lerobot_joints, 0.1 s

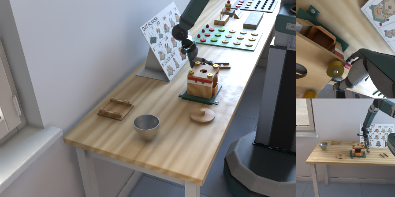R joints 67 67 83 63 31, 245 -352 65, -6 92 -40, -27 -40 -88, 53, tips 16 1 125, 15 93 125, 6 45 63. Torso joints 756. Base. Camera 1637 69 849, -73 -40 -54, -45 89 -5
{"j1.pos": 66.6, "j2.pos": 66.9, "j3.pos": 82.6, "j4.pos": 62.8, "j5.pos": 30.8, "grip.pos": 56, "thumb_x.pos": 15.6, "thumb_y.pos": 0.5, "thumb_z.pos": 124.6, "index_x.pos": 15.5, "index_y.pos": 93.3, "index_z.pos": 125.3, "middle_x.pos": 6.4, "middle_y.pos": 44.7, "middle_z.pos": 62.7, "t1.pos": 756.4, "forward.pos": 0.0, "left.pos": 0.0, "turn_left.pos": 0.0}

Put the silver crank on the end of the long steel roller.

{"j1.pos": 66.6, "j2.pos": 66.9, "j3.pos": 82.7, "j4.pos": 62.8, "j5.pos": 30.9, "grip.pos": 61, "thumb_x.pos": 15.6, "thumb_y.pos": -4.0, "thumb_z.pos": 124.6, "index_x.pos": 15.4, "index_y.pos": 98.0, "index_z.pos": 125.3, "middle_x.pos": 6.4, "middle_y.pos": 42.7, "middle_z.pos": 69.7, "t1.pos": 756.4, "forward.pos": 0.0, "left.pos": 0.0, "turn_left.pos": 0.0}
